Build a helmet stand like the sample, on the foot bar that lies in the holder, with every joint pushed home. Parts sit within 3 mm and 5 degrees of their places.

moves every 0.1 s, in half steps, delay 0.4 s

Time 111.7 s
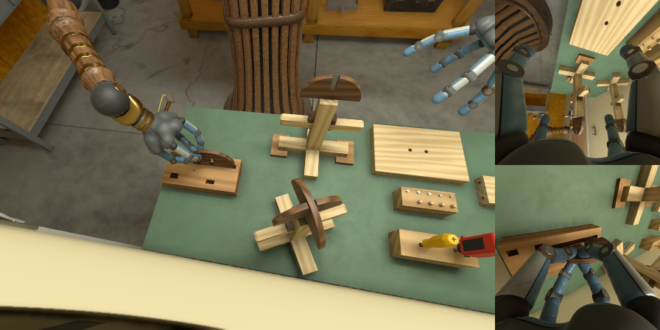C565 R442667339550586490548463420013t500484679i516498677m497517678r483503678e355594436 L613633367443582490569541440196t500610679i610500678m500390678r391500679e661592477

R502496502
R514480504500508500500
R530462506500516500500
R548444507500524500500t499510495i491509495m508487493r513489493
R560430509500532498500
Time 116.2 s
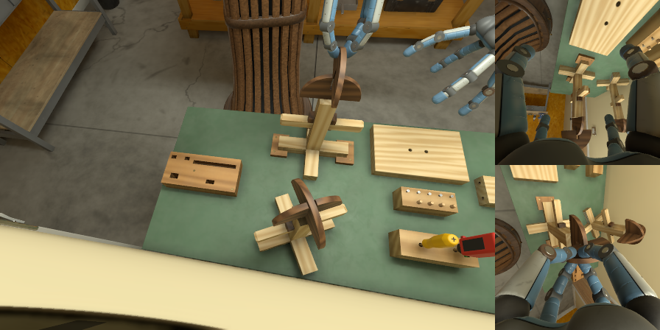C565 R542601366493586449417467455013t500484679i516498677m498517678r483503678e449538367 L613633367443582490569541440196t500610679i610500678m500390678r391500679e662592477

R498510504t498511494
Rt498511494
Rt498511494
Rt498511494
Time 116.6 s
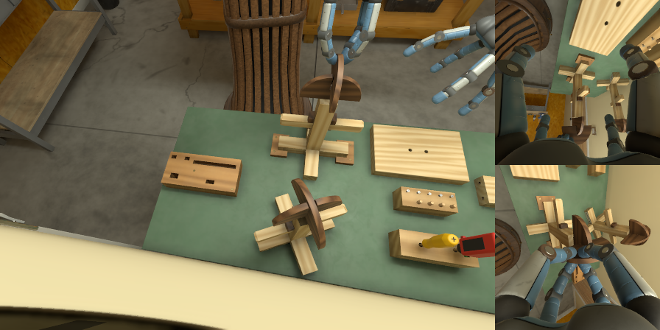C565 R542605366493586449417467455013t500484679i516498677m498517678r483503678e449541367 L613633367443582490569541440196t500610679i610500678m500390678r391500679e661592477

Rt498511494
R498504502t498511494
R498518502t498511494e502504500
R498526502t498511494
R496526502t498511494
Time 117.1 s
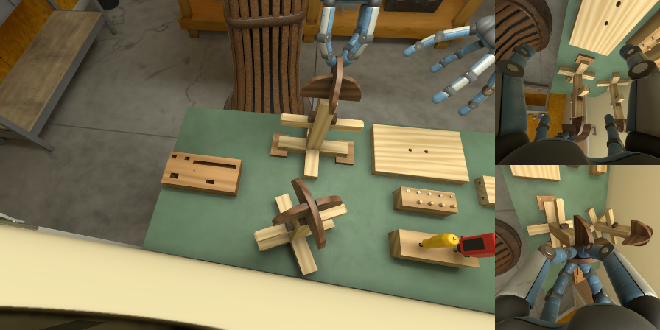C565 R542607366493586449417467455013t500484679i516498677m498517678r483503678e449542367 L613633367443582490569541440196t500610679i610500678m500390678r391500679e661592477

R496522504t498511494
R498516504t498511494
R498510502t498511494
Rt498511494
